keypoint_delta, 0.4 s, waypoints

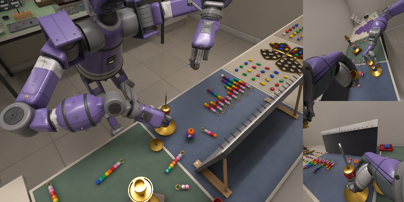R 34 574 451, 45 71 54, 77 0 -64, 23, tips 16 19 124, 15 70 125, 7 45 63, -11 42 56. L 144 381 532, 0 100 0, 36 0 93, 22, tips 15 -28 124, 24 -64 125, 6 -64 125, -11 -43 56. Base. Camera 666, -2 74 68, 100 3 0

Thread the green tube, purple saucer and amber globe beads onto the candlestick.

R495487460494500503505500495t500496500i500508500m499499511r500498509 L500500500494499486505499514t501490498i499505499m501505498r500500500 B500500500
